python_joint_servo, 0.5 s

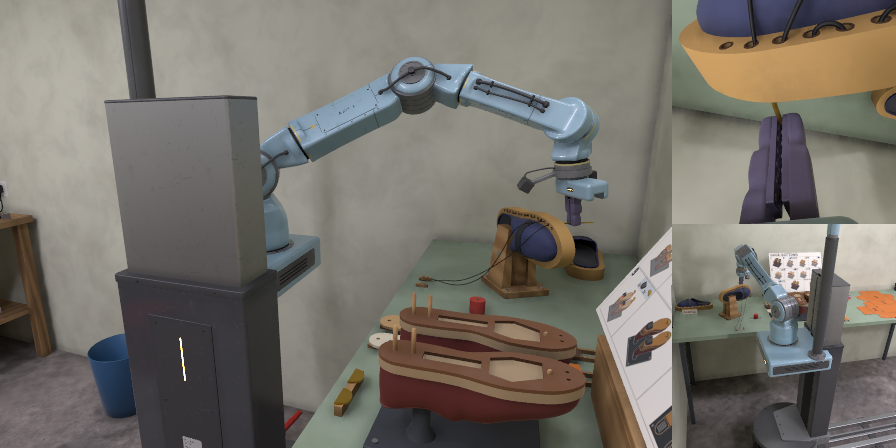R joints 63 59 -39 62 19 74 -61, 186 -674 1001, 6 -13 -99, 87 49 -1, 2. Torso joints 582. Base. Camera -826 -557 1222, 90 36 -24, 37 -93 -2
arm.servo_j([1.104, 1.033, -0.674, 1.079, 0.338, 1.297, -1.067])
arm.gripper.move(0.002)
torso.move(0.582)
base.move(0.000, 0.000, 0.000)

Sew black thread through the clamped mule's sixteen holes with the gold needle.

arm.servo_j([1.049, 1.125, -0.887, 0.921, 0.375, 1.475, -0.492])
arm.gripper.move(0.000)
